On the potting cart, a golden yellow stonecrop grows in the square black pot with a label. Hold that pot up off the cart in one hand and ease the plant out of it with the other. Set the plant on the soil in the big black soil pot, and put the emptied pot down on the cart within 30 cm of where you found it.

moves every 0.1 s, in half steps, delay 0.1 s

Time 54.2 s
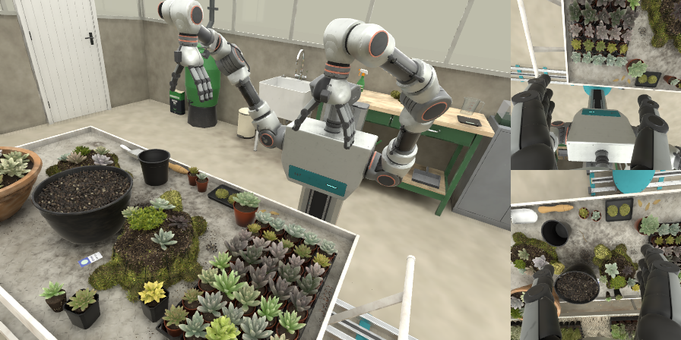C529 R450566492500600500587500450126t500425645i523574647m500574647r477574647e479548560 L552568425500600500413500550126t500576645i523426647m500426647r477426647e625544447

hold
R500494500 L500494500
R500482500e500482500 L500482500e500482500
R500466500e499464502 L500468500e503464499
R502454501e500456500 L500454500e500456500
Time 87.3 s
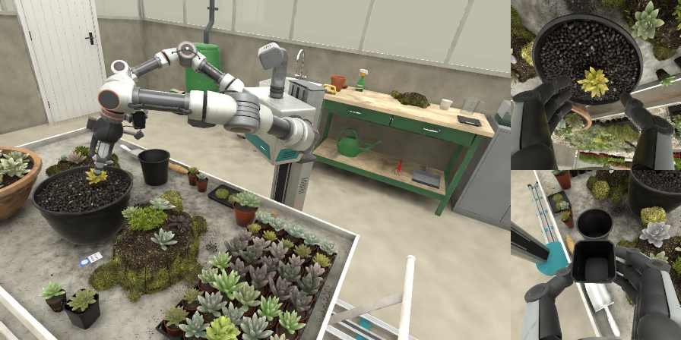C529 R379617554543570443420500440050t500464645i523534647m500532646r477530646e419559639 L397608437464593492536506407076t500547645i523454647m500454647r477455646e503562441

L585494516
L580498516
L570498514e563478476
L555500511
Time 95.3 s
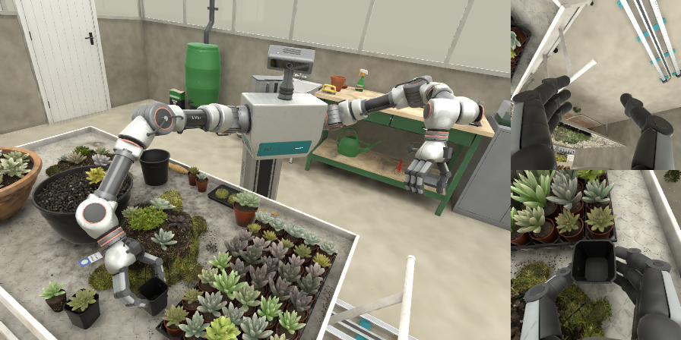C529 R450661364562570465450501413050t500464645i523534646m500532646r477530646e430585460 L645607430502593464598506521076t500547645i523454647m500454647r477455646e671555530

R500516500
hold
hold
hold
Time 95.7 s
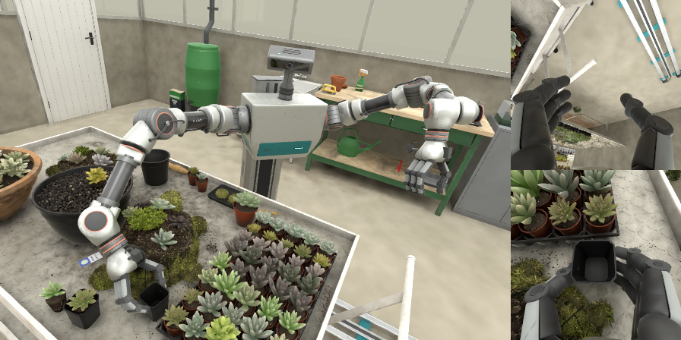C529 R450664364562570465450500413050t500464645i523534646m500532646r477530646e430586460 L645607430502593464598506521076t500547645i523454647m500454647r477455646e670555530

hold
hold
hold
Rt500508499i500495500m500496500r500496500
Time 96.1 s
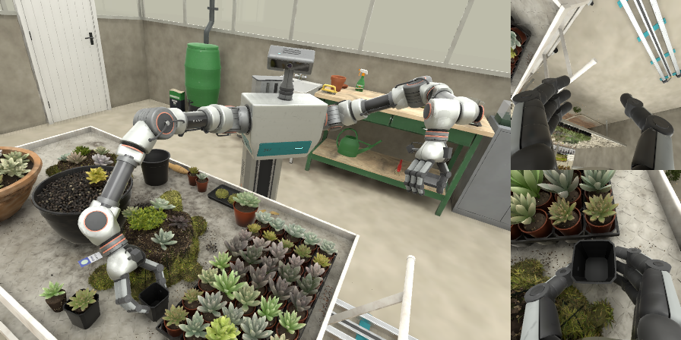C529 R450664364562570465450500414050t500464645i523534646m500532646r477530646e430586460 L645607430502593464598506521076t500547645i523454647m500454647r477455646e670555530

Rt500503500i500498500m500499500r500499500
Rt500499500i500501500m500501500r500501500
Rt500499500i500501500m500501500r500501500
Rt500498500i500502500m500502500r500502500
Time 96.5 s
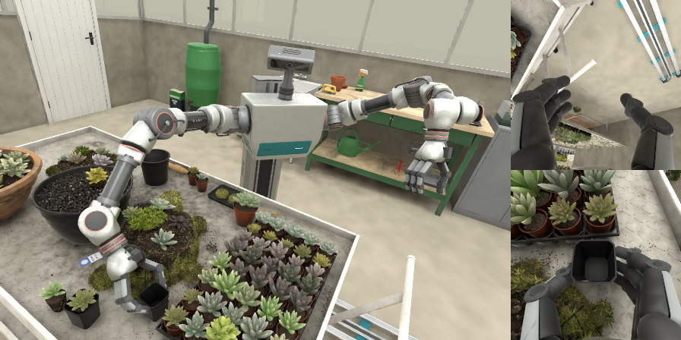C529 R450664364562570465450500414053t500463645i523535646m500533646r477531646e430586460 L645607430502593464598506521076t500547645i523454647m500454647r477455646e670555530

Rt500498500i500502500m500502500r500502500
Rt500494500i500506500m500507500r500508500
Rt500492499i500507500m500508500r500510500
Rt500494499m500507500r500509500
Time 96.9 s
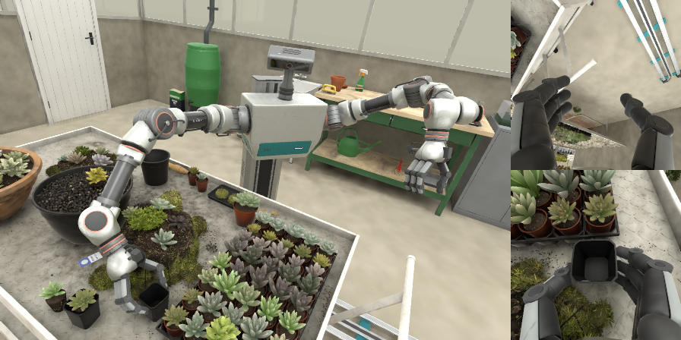C529 R450664364562570465450500413060t500459645i523539646m500537647r477535646e430586460 L645607430502593464598506521076t500547645i523454647m500454647r477455646e670555530

Ri500503500r500506500
Rt500498500m500502500
Rt500498500
hold
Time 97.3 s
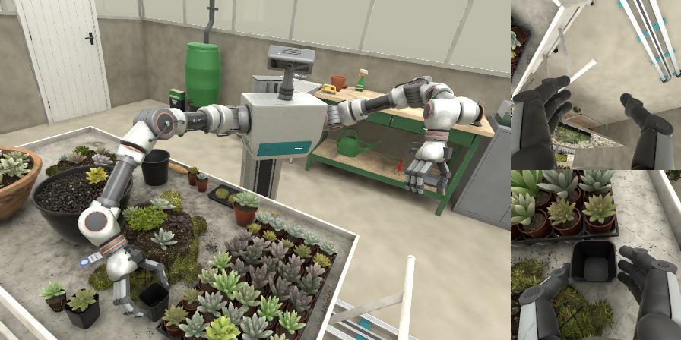C529 R450664364562570465450501414069t500456645i523543646m500542647r477542646e430586460 L645607430502593464598506521076t500547645i523454647m500454647r477455646e670555530

hold
hold
hold
hold
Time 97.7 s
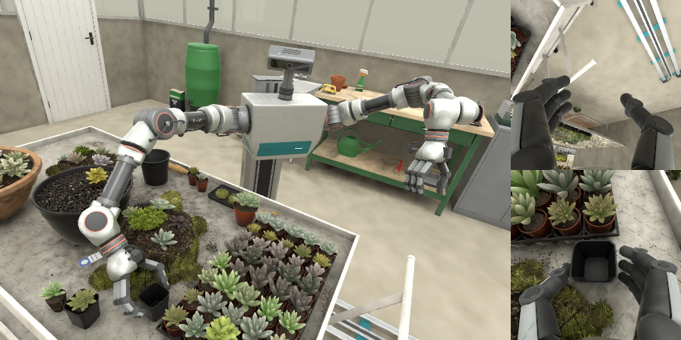C529 R450664364562570465450501414069t500455645i523543646m500542647r477543646e430586460 L645607430502593464598506521076t500547645i523454647m500454647r477455646e670555530

hold
R498480503t500497500i500502500m500503500r500502500
R494458506t500492500i500506500m500507500r500506500
R488438507t500494500
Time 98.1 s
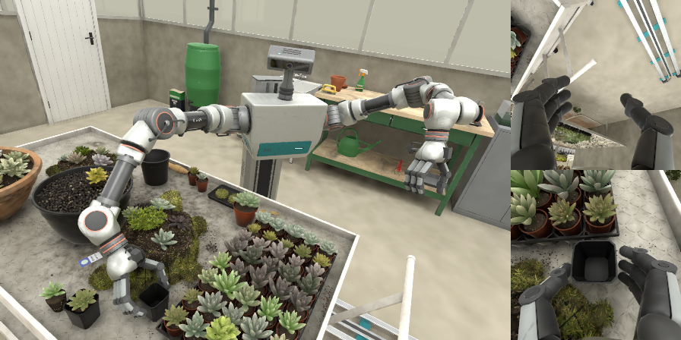C529 R450661364562570465450500414072t500454645i523544646m500544647r477543646e429583461 L645607430502593464598506521076t500547645i523454647m500454647r477455646e670555530

R483424508t500496500
R478416512t500499500
R473412516
R469412518
